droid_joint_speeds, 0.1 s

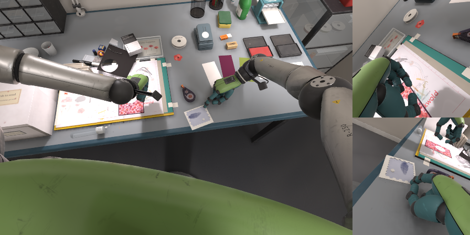R joints 67 7 -127 28 -16 77 73, 508 -79 -14, -34 6 -94, -31 93 17, 0, tips 32 78 94, 29 110 121, 6 40 64, -10 38 59, -22 37 55. L joints 70 55 -116 119 11 -61 102, 447 227 49, 3 1 -100, -100 -7 -3, 5, tips 17 -32 106, 18 -61 108, 6 -44 74, -10 -40 66, -22 -39 59. Camera 107 14 681, 39 9 -92, 23 -97 0

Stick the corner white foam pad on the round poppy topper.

[0.01, 0.01, 0.00, 0.02, 0.00, -0.01, 0.01, 1.00, 0.000, 0.000, 0.000, 0.000, 0.000, 0.000, 0.000, 0.000, 0.000, 0.000, 0.000, 0.000, 0.000, 0.000, 0.000, -0.02, -0.45, 0.01, 0.01, 0.02, -0.04, -0.18, 0.95, 0.000, 0.000, 0.000, 0.000, 0.000, 0.000, 0.000, 0.000, 0.000, 0.000, 0.000, 0.000, 0.000, 0.000, 0.000]
